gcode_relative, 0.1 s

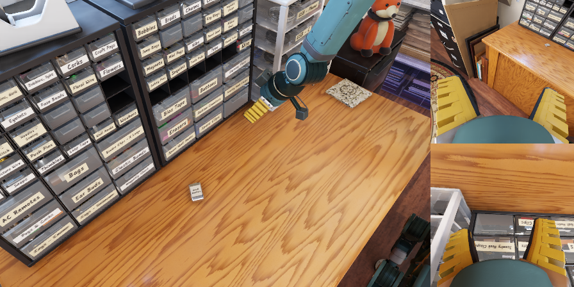R 184 -702 98, 4 -56 -82, 97 21 -9, 76. L 505 35 255, 44 -76 -48, -86 -51 3, 87. Camera 701 -328 658, -45 -48 -75, -70 71 -4

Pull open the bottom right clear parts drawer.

T1 G91 G1 X-2.1 Y-8.9 Z-6.3 A-4.9 B-1.7 C-2.6 S75.0
T2 G91 G1 X0.0 Y0.1 Z0.0 A0.0 B0.0 C0.0 S87.0
